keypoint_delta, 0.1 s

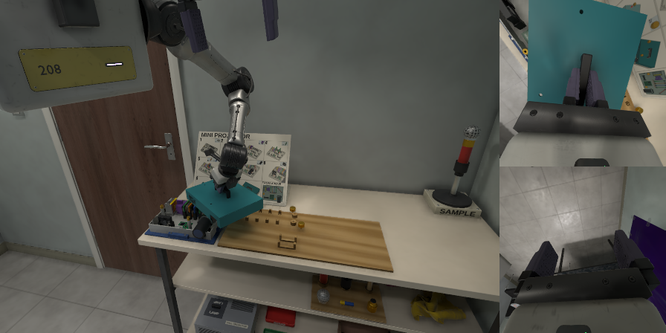R -21 -11 411, 13 99 8, 97 -11 -24, 94. L -120 469 871, -32 85 42, 79 0 61, 14. Base. Camera 640, -2 41 91, 100 4 0

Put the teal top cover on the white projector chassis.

R500500500 L474497513475498487490498487 B500500500
